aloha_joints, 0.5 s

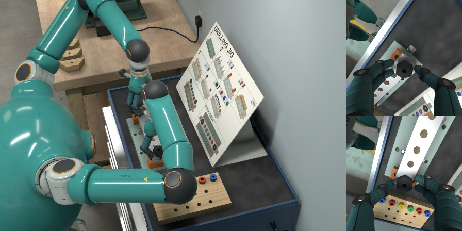R joints 112 67 -59 124 -67 99 -113, 365 -135 88, 0 1 -100, 94 34 1, 43, tips 0 -31 146, 12 29 146, -12 29 146. L joints 145 59 -100 117 -57 75 111, 383 75 85, 0 0 -100, 84 54 0, 42, tips 0 30 146, 12 -29 146, -12 -30 146. Torso joints 429. Base. Camera 9 -1226 1313, 25 68 -69, 93 -36 -2
[2.534, 1.034, -1.749, 2.036, -0.996, 1.317, 1.935, 0.34, 0.000, 0.030, 0.146, 0.012, -0.029, 0.146, -0.012, -0.030, 0.146, 1.956, 1.171, -1.028, 2.173, -1.173, 1.731, -1.979, 0.34, 0.000, -0.031, 0.146, 0.012, 0.029, 0.146, -0.012, 0.029, 0.146, 0.429, 0.000, 0.000, 0.000]

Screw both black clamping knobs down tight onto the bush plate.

[2.652, 1.007, -1.899, 2.031, -0.924, 1.233, 2.725, 0.25, 0.000, 0.023, 0.146, 0.012, -0.024, 0.146, -0.012, -0.025, 0.146, 1.869, 1.134, -0.916, 2.173, -1.200, 1.799, -2.812, 0.26, 0.000, -0.026, 0.146, 0.012, 0.025, 0.146, -0.012, 0.025, 0.146, 0.429, 0.000, 0.000, 0.000]
